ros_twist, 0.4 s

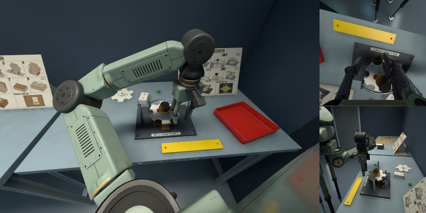R 454 -239 142, 0 0 -100, 14 99 0, 55. Base. Head -25 43. Camera 230 -35 461, 66 -31 -69, -43 -90 0

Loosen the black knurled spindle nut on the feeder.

twist: {linear: {x: 0.168, y: 0.044, z: 0.056}, angular: {x: 0.01, y: 0.00, z: -1.88}}
gripper: {position: 0.055}
cmd_vel: {linear: {x: 0.000, y: 0.000}, angular: {z: 0.000}}
head: {pan: 0.00, tilt: 0.00}
